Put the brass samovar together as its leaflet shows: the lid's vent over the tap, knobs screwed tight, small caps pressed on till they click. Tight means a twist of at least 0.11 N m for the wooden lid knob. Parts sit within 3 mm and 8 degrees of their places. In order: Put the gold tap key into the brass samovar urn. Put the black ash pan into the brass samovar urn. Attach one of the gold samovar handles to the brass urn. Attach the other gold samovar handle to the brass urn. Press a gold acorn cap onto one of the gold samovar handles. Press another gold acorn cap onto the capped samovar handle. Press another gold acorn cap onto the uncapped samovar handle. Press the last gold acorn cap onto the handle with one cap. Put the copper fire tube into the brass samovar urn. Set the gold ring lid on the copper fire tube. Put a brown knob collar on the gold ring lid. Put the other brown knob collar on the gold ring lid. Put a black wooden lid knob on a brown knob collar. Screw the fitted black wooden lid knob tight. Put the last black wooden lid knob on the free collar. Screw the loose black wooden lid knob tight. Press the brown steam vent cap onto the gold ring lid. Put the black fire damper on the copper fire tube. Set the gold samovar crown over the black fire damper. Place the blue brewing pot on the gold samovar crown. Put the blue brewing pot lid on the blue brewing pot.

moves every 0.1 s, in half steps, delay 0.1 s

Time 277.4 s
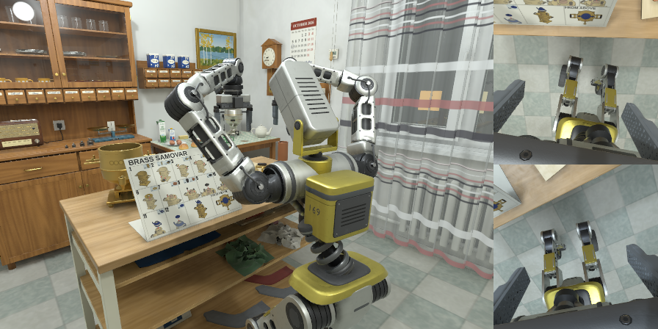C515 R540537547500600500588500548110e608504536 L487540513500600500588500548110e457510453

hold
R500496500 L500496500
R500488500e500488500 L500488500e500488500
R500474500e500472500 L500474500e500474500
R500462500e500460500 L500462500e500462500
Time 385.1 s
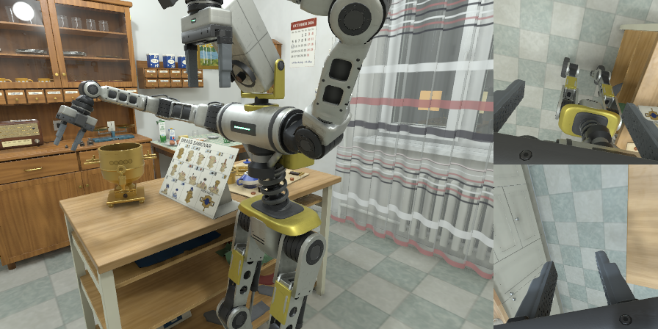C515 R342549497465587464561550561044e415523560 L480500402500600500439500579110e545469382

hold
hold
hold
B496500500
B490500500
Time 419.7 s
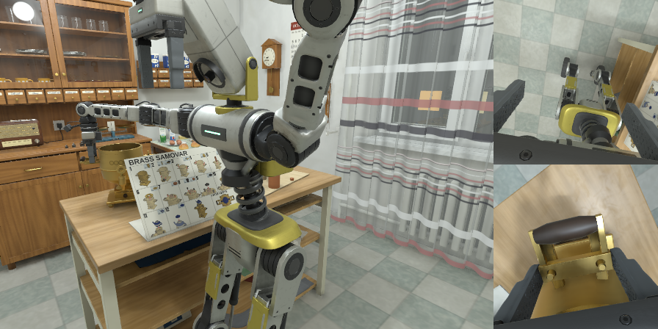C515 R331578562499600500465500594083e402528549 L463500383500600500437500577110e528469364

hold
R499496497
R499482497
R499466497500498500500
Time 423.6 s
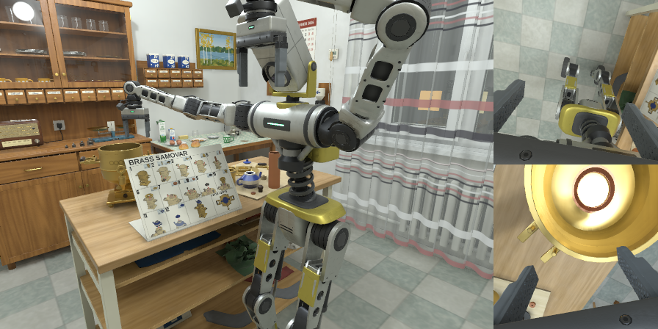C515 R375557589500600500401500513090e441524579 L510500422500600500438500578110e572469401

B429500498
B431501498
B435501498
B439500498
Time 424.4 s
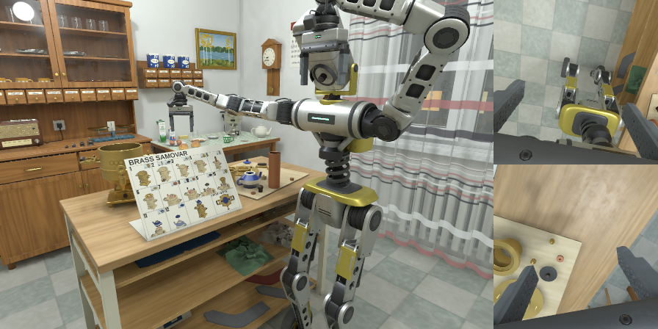C515 R418556624499600500401499514090e484524614 L551499456500600500438500579110e614469434

B473500499
B481500499
B489500499
B495500500
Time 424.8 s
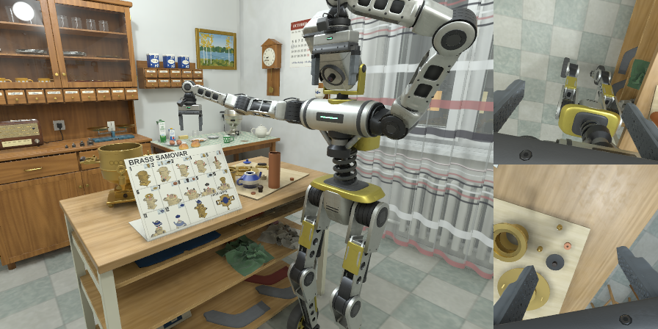C515 R427556631499600500401499515090e494524622 L559499463500600500439500579110e623469442

B493500500
B485500500
B476500500
B467500501
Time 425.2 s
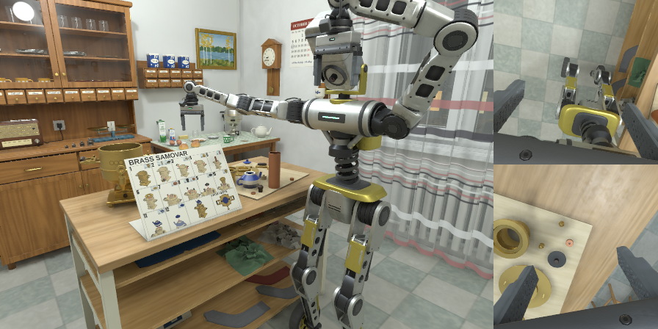C515 R430557633500600500401500515090e497524624 L562500465501600500439500579110e626469444

B459500501
B452500501
B446500500
B440500500
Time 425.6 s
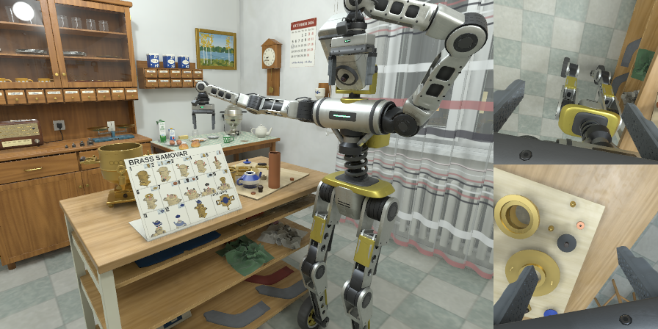C515 R444557644500600500401500514090e510524634 L576500476500600500438500579110e639469454

B436500500
B433500501
B430500501
B428500501
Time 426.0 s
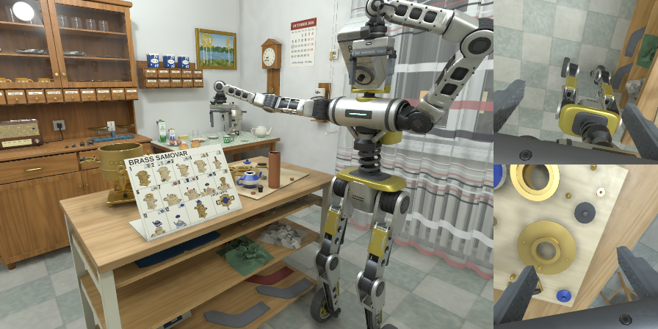C515 R465557661500600500401500514090e531524650 L598500493500600500438500579110e660469471

B428500501
B429500501
B430500501
B433500500
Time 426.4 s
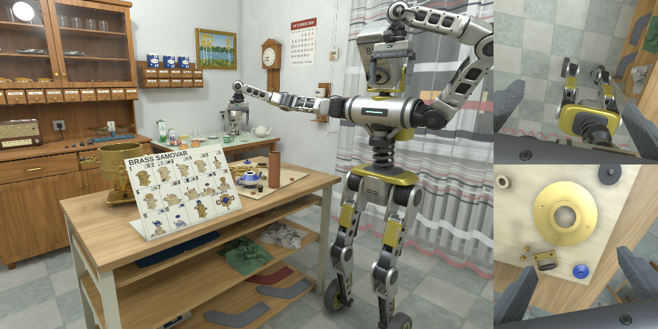C515 R489556679500600500401500514090e555524669 L623500512500600500438500579110e684469490

B437500500
B441500501
B447500501
B453500500
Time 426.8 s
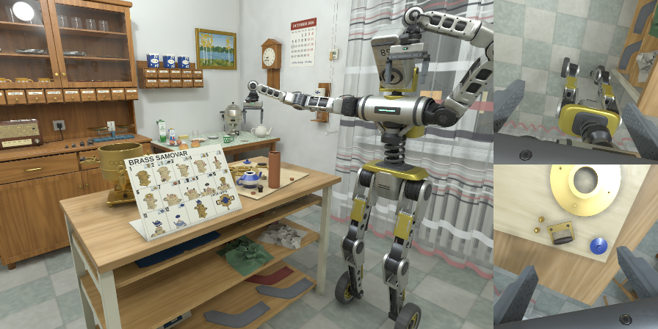C515 R510556696499600500401499514090e576524686 L644500528500600500438500578110e706469507

B461500500
B468500501
B476500501
B485500500
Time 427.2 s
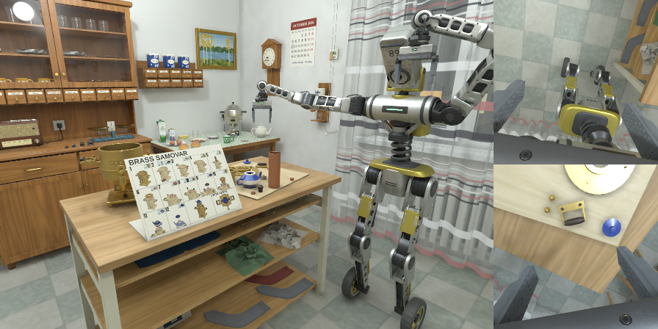C515 R522556705499600500401499514090e590524696 L656499538500600500438500578110e720469518

B494500500
hold
hold
hold
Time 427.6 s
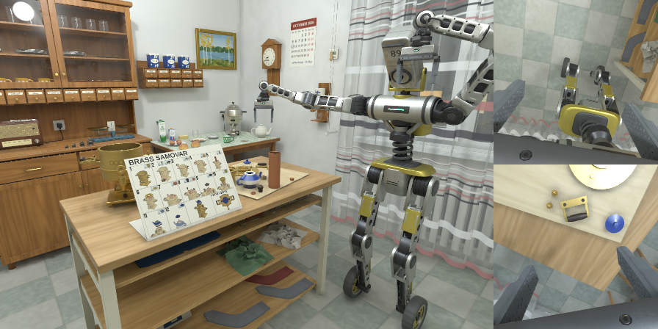C515 R524557707500600500401500514090e593524699 L658500540500600500438500578110e723469520

hold
hold
hold
R499514497
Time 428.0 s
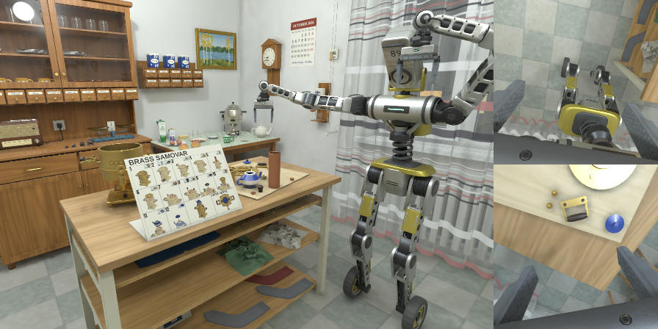C515 R524556707500600500401500514090e593524699 L658500540500600500438500578110e723469520

R499532497
R498552495
R497568492
R496584489
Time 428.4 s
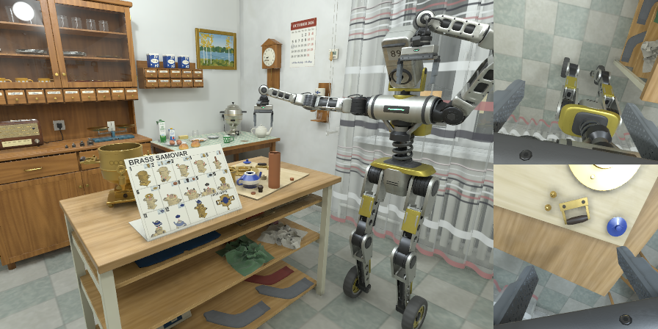C515 R524565706500600500401500514090e594526700 L658500540500600500438500578110e723469520

R494592489
R496598489
R496598489
R494598489
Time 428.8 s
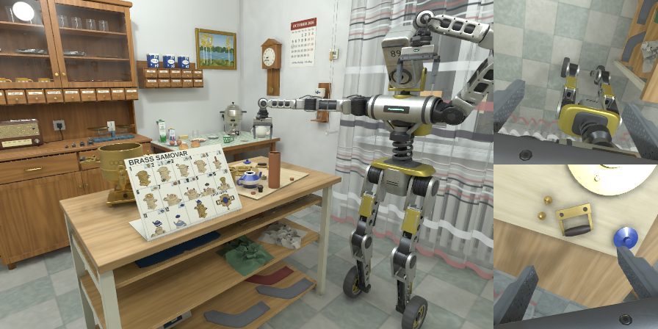C515 R523585704500600500401500514090e595529702 L658500540500600500438500578110e723469520

R494594489
R496584489500502500500
R497572492
R498554495
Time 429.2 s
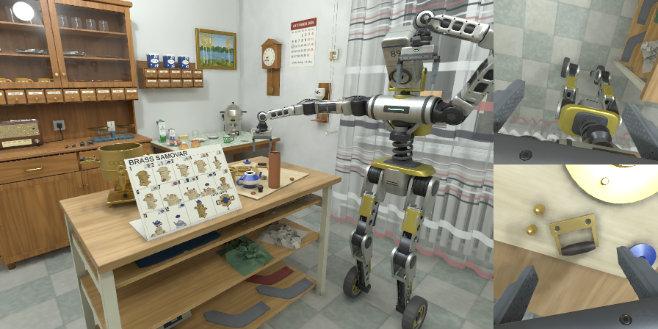C515 R522604701500600500401500515090e593534699 L658500540500600500438500578110e723469520

R499536497
R500518500
hold
R500500500
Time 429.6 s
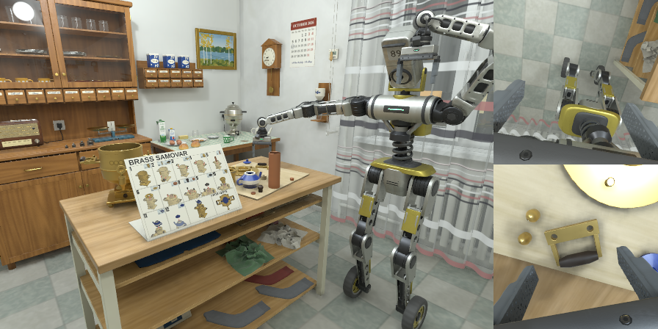C515 R522610701500600500401500515090e591537697 L658500540500600500438500578110e723469520

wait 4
R498500499
hold
hold
hold
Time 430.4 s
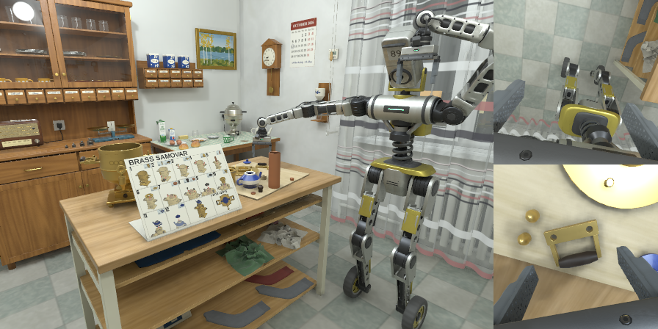C515 R521610701500600500401500515090e591537696 L658500540500600500438500578110e723469520

R500510491
R500522485
R499536478500498500500
R499544478
R498548484
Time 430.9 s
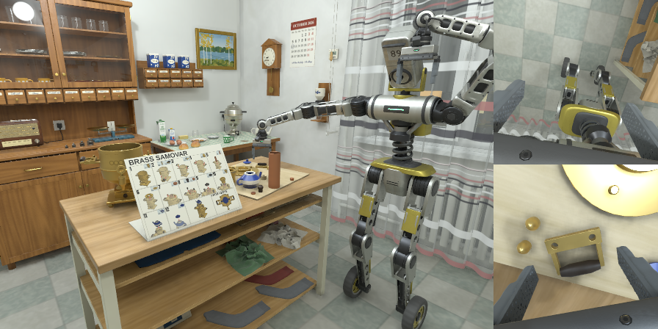C515 R521615698500600500401500514090e590539695 L658500540500600500438500578110e723469520

R499544493
R499536497
R500528500
R500516500
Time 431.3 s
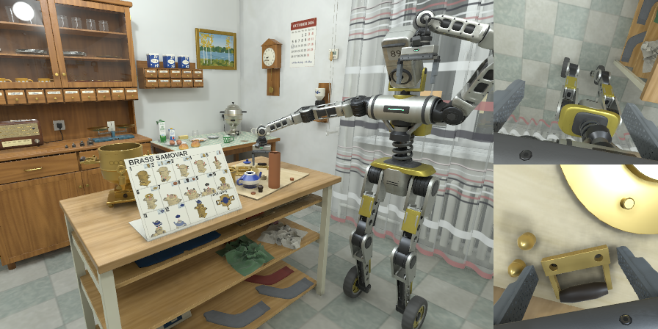C515 R521624696500600500401500514090e589543691 L658500540500600500438500578110e723469520

R500506500
hold
hold
R500500500500500500460
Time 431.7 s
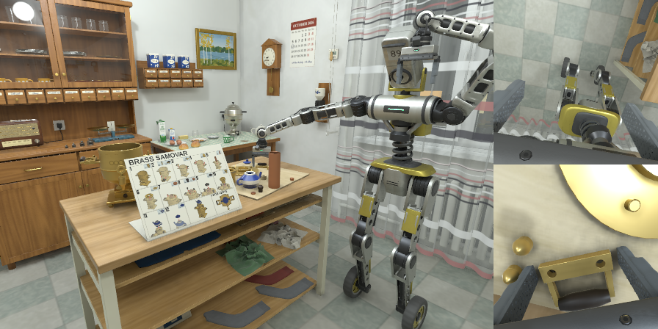C515 R521626696500600500401500514090e588545689 L658500540500600500438500578110e723469520

R500500500500500500460e494496498
R500500500500500500460e494496498
R500500500500500500490e496498498
R500500500500500500490
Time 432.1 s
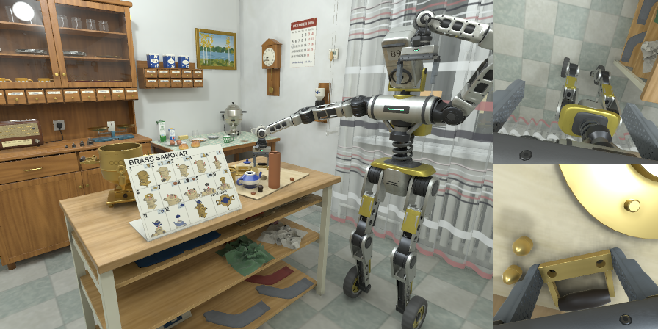C515 R521626696500600500401500514076e588544689 L658500540500600500438500578110e723469520

R500500500500500500490
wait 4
R500482500
R500460500
R500432500
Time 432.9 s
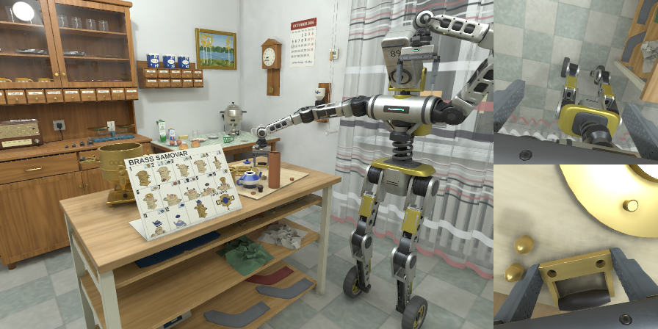C515 R521624696500600500401500514076e588543690 L658500540500600500438500578110e723469520

R501412498500504500500
R501396494500528500500
R503390488498554499500
R502388486498568499500
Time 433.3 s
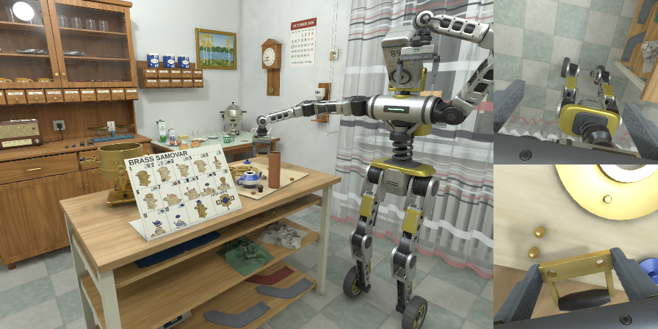C515 R521605695499600500404499527076e591535697 L658500540500600500438500578110e723469520

R502386486501572498500
R500386485501572498500
R500390485500570500500
R502398486500564500500
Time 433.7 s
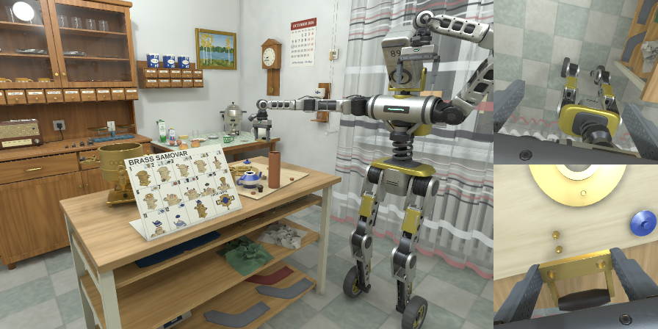C515 R521580692500600500430500571076e593530700 L658500540500600500438500578110e723469520

R501410487500558500500
R500432489498544499500
R501454494500530500500
R501478498501514498500
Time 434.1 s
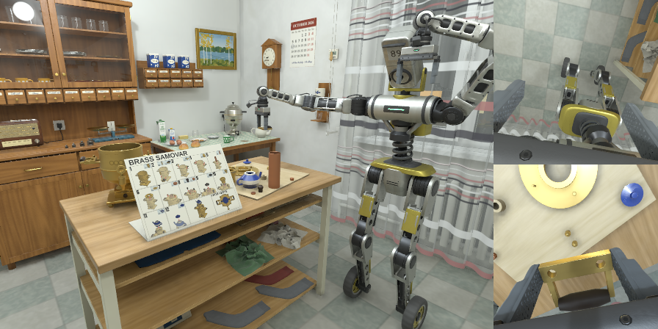C515 R521563689500600500461500592076e591527697 L658500540500600500438500578110e723469520

R501492498
R500500500500500500500
R500500500
hold
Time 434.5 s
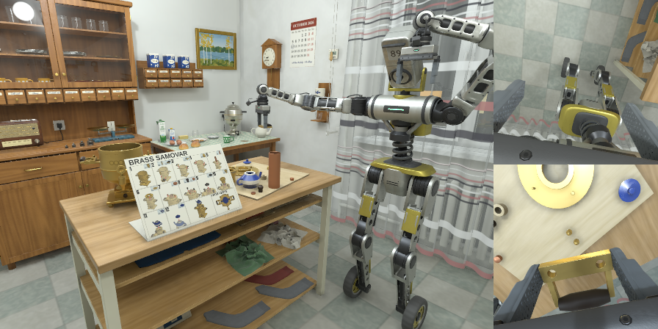C515 R522562689500600500465500594076e591526696 L658500540500600500438500578110e723469520

B501500500
B506500500
B515500499
B527500499
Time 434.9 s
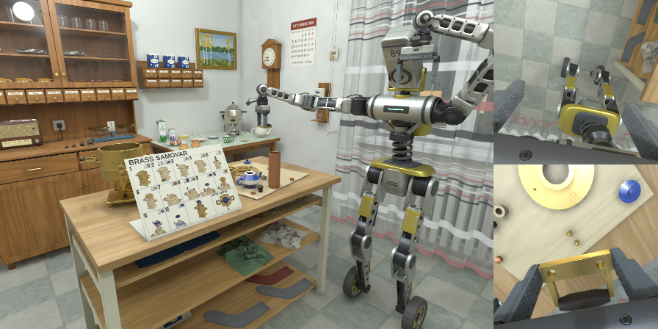C515 R521561689500600500465500594076e590526696 L657499539500600500438500578110e722469520

B538500499
B548500498
B555500498
B561500498
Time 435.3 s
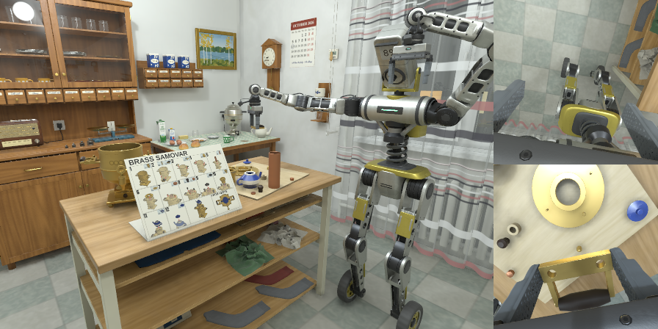C515 R508561679500600500465500594076e579526687 L643499529500600500438500579110e711469511

B565500498
B568500497
B568500497
B567500497
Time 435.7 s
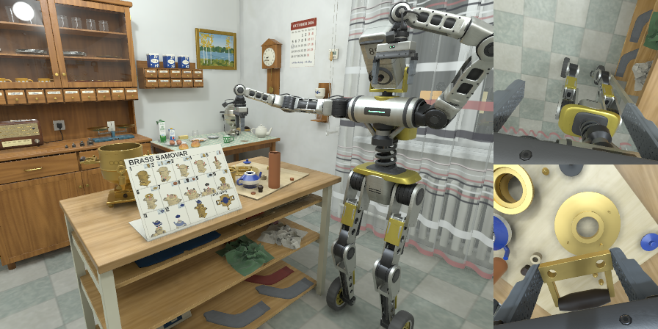C515 R486562662500600500466500594076e558526671 L621500511500600500439500579110e688469494

B563499498
B557499498
B550500498
B541500498
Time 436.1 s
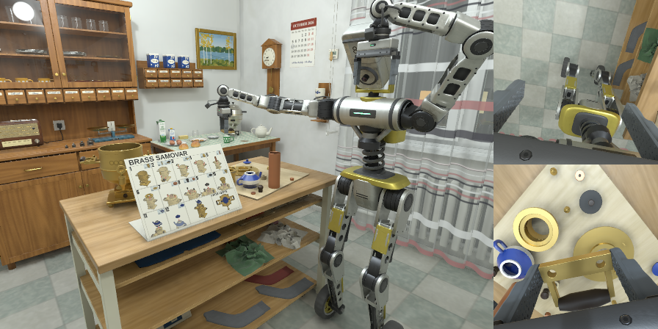C515 R463562646500600500467500594076e533526652 L597500494501600500439500580110e662469474

B531500499
B521500500
B510500500
B506500500
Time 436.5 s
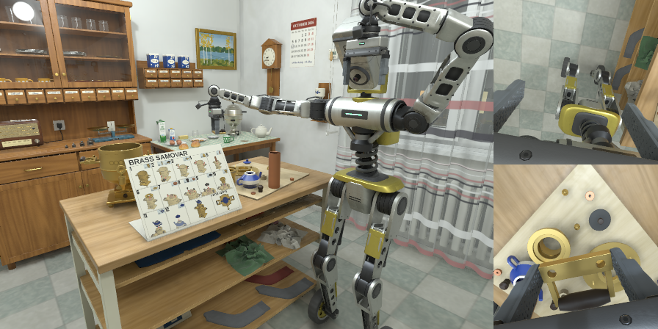C515 R456562641500600500467500594076e526526647 L589500488501600500440500580110e654469468

B512500500
B524500501
B537500501
B547500501
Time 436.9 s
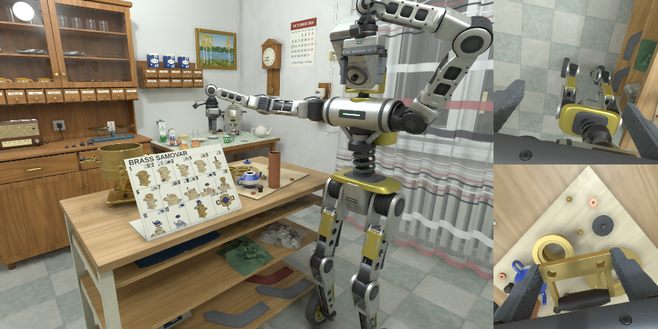C515 R451561637500600500467500594076e522526644 L585499485500600500440500580110e650469465

B555500501
B560500502
B565500502
B567501502
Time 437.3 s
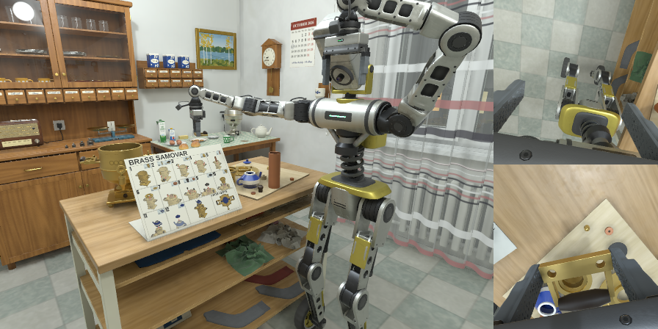C515 R432562621500600500466500594076e504526630 L566500470500600500439500579110e633469451

B568501502
B567500503
B563500502
B558500502
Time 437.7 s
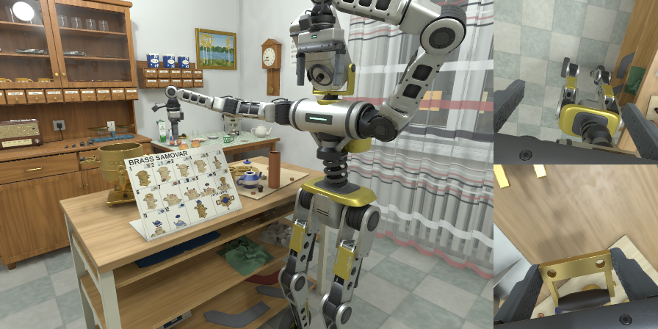C515 R408562602500600500466500594076e480526611 L544500452500600500439500579110e611469434

B551500501
B543500502
B533500501
B522500501
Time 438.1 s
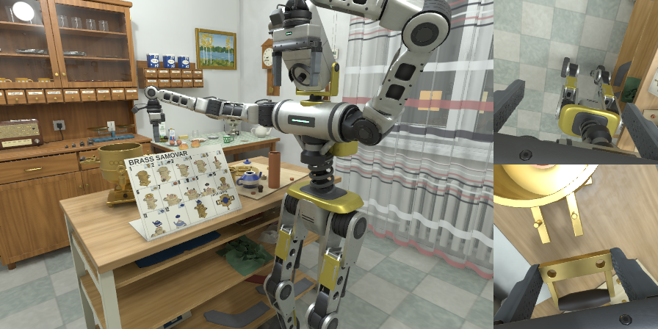C515 R391562588500600500465500594076e462526597 L527500438500600500438500579110e594469420

B510500500
hold
hold
hold
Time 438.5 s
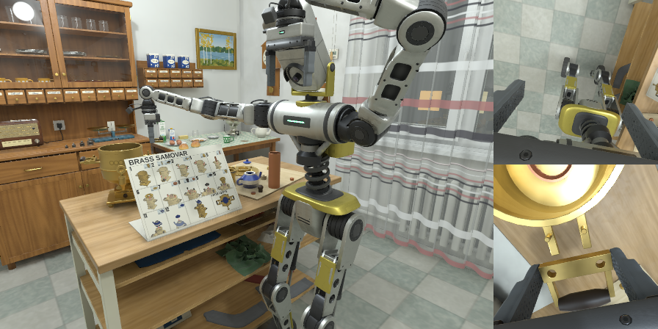C515 R389562586500600500465500594076e458526593 L525500436500600500438500579110e589469416

hold
hold
hold
R496508494
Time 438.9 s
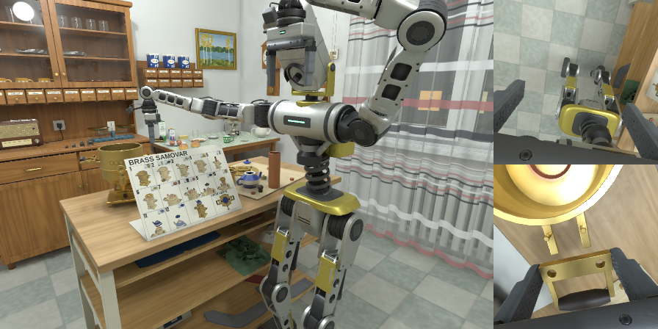C515 R389562586500600500465500594076e458526593 L525500436500600500438500579110e590469417

R489520486
R482534481
R481538479
R487534484
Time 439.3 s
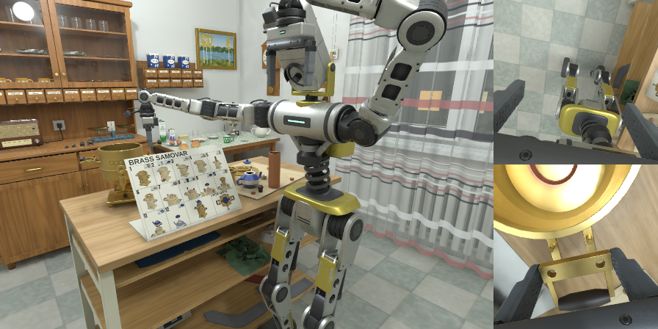C515 R386567583500600500465500594076e456527591 L525500436500600500438500579110e589469417

R492526492
R499514497
hold
R500500500
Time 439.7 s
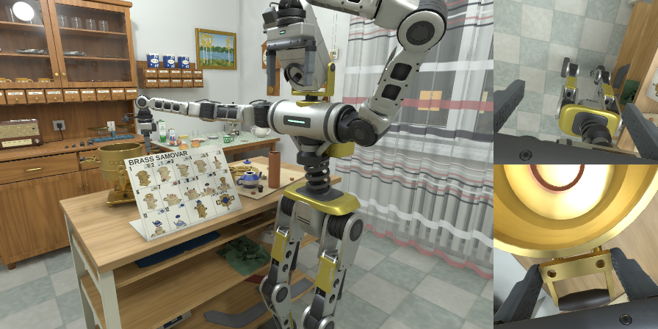C515 R384572582500600500465500594076e455529590 L525500436500600500438500579110e589469417

hold
hold
hold
R502498501
hold
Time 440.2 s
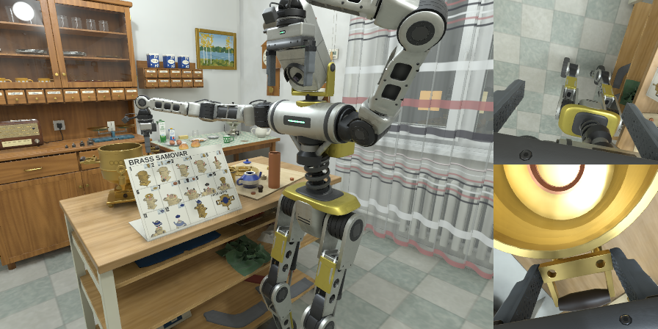C515 R384572582500600500465500594076e455529590 L525500436500600500438500579110e589469417

R502500501
R502502501
R500506500
R500508500
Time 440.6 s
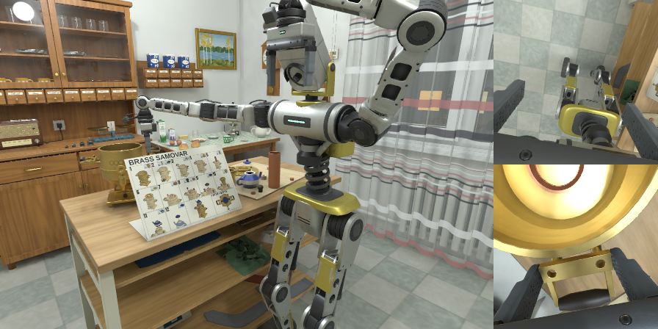C515 R385572582500600500465500594076e455529590 L525500436500600500438500579110e589469417

R500508500
R500504500
R502504501
hold
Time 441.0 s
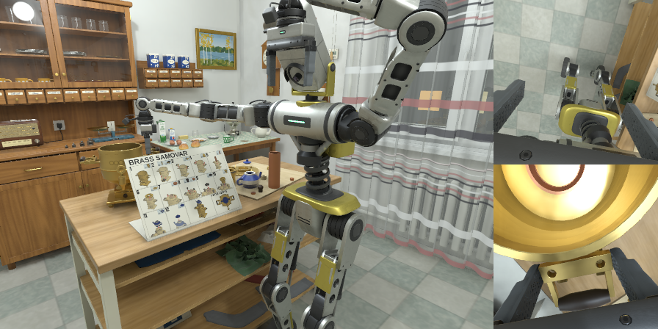C515 R384574582500600500465500594076e456529590 L525500436500600500438500579110e589469417

hold
hold
R502512501
R502524501
R502520501
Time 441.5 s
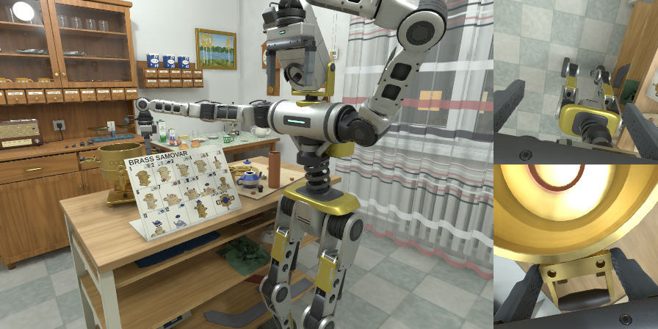C515 R384575582499600500465500594076e456529590 L525500436500600500438500579110e589469417

R502508501
hold
hold
R502500501500500500514
hold
